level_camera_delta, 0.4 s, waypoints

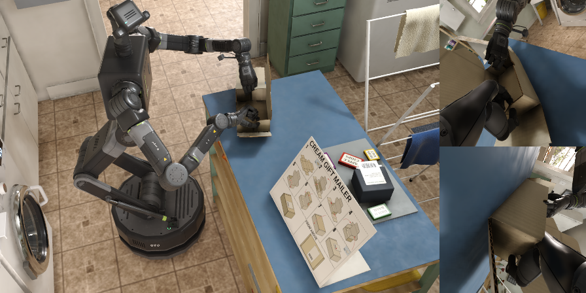R 126 1354 1402, 94 34 -9, 8 5 100, 0, tips 18 37 107, 20 51 107, 7 45 62, -10 43 56, -22 42 51. L 73 1364 1610, 12 99 0, -12 2 99, 0, tips 17 -38 106, 19 -52 108, 6 -45 63, -10 -42 56, -22 -42 51. Base. Camera 1412, -3 73 68, 100 4 0

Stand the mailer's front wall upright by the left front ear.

R502504498500500495500t504518489i504483485m500499501r500500500l501499501 L500504501501500500501t503482488i504518486m500501500r500500500l501501500 B500500500
